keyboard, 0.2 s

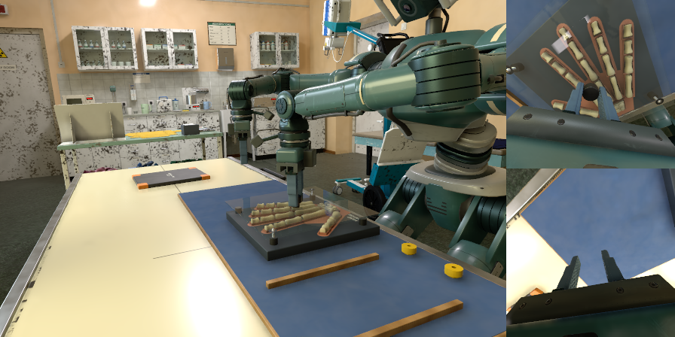R -36 185 1031, 0 100 0, 2 0 -100, 40. L 87 227 725, 1 100 0, 41 -1 91, 27. Base. Camera 1034, -1 21 98, 100 4 0

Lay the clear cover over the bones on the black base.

L> f4 x9
